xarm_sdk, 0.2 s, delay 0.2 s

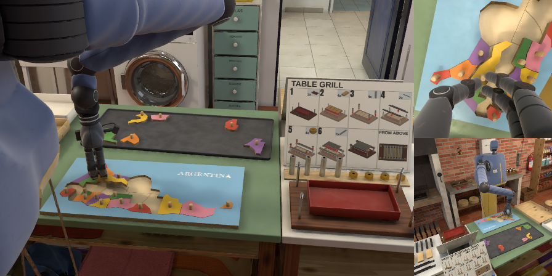R 537 -123 855, -5 -4 -100, -98 -21 6, 2, tips 0 -14 176, 15 13 178, -15 8 177. Base. Camera -636 -547 1670, 86 5 -50, 5 -100 -2
arm.set_servo_cartesian([536.9, -123.4, 855.2, 176.7, -1.8, -77.7])
arm.set_gripper_position(10)
arm.move_thumb(0.0, -13.6, 176.2)
arm.move_index(15.2, 13.4, 178.4)
arm.move_middle(-15.2, 7.9, 177.0)
base.move(0.0, 0.0, 0.0)

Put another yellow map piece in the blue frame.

arm.set_servo_cartesian([537.6, -123.3, 841.4, 176.5, -1.9, -77.7])
arm.set_gripper_position(0)
arm.move_thumb(0.0, -11.1, 175.3)
arm.move_index(15.2, 8.7, 176.6)
arm.move_middle(-15.2, 8.5, 176.9)
